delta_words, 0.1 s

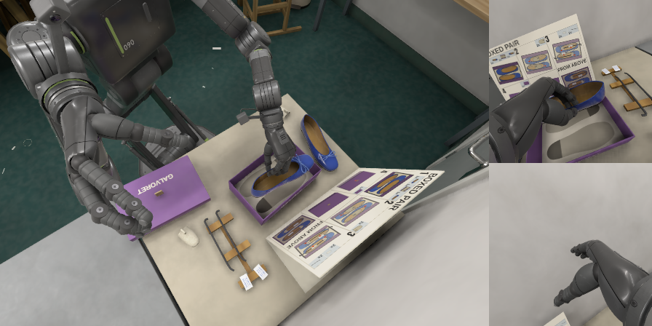R -92 294 120, 91 30 -28, -19 -29 -94, 96, tips 15 -12 123, 21 106 124, 4 106 125, -13 107 122, -28 104 102. L 89 752 324, -19 93 -30, -66 11 75, 0, tips 15 -40 123, 25 -53 125, 6 -55 125, -10 -42 56, -22 -41 51. Base. Camera 902, 1 91 42, 100 -1 0

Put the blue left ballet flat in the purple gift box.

R right 0 tipaway 0 L right 6 near 8 tipnear 1 ccw 1 tipright 1t503476489i495513494m499512493r500500500l500500501 B500500500
